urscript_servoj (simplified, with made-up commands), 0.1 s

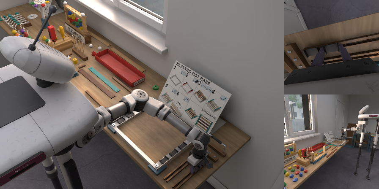R joints -12 79 104 87 100 76 11, 699 -297 29, 0 -1 -100, -100 -1 0, 47. Torso joints 659. Base. Camera -52 -725 1310, 48 55 -68, 75 -66 0
servoj([-0.2027, 1.3861, 1.8094, 1.5202, 1.7518, 1.3204, 0.1997])
rq_move(146)
set_torso([0.659])
set_base([0.000, 0.000, 0.0000])

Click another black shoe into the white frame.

servoj([-0.2026, 1.3862, 1.8094, 1.5199, 1.7515, 1.3204, 0.1984])
rq_move(171)
set_base([0.000, 0.000, -0.0001])
